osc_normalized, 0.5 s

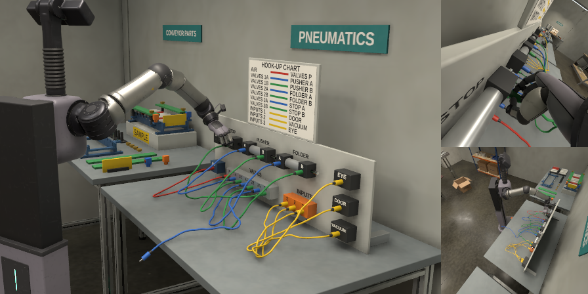R 583 -351 1032, 29 -19 -94, -54 -84 0, 2, tips 11 30 89, 15 52 93, 6 38 53, -8 36 47. Base. Camera -1126 -1299 1488, 84 49 -23, 50 -87 1

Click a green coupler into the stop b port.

[-0.091, 0.032, 0.034, 0.000, 0.003, 0.000, 0.58, 0.007, -0.060, 0.009, -0.011, 0.075, -0.007, 0.000, 0.000, 0.032, 0.000, -0.001, 0.021, 0.003, -0.001, 0.001]
